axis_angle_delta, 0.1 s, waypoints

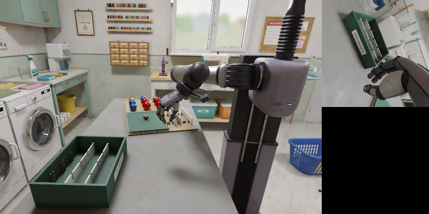R 239 -432 1050, -18 -7 -98, 34 -94 0, 12, tips 12 27 105, 20 51 105, 5 52 106, -9 34 55. Base. Camera 838 -372 1315, -93 -13 -34, -15 99 2

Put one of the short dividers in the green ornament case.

position: -0.2 -0.1 0.0; rotation: 0.07 -1.00 0.00 0.3; gripper: 1.2; thumb: 0.0 0.0 0.0; index: 0.0 0.1 0.0; middle: 0.0 0.0 0.0; ring: 0.0 0.0 0.0
base: -9.2 -1.3 -0.1
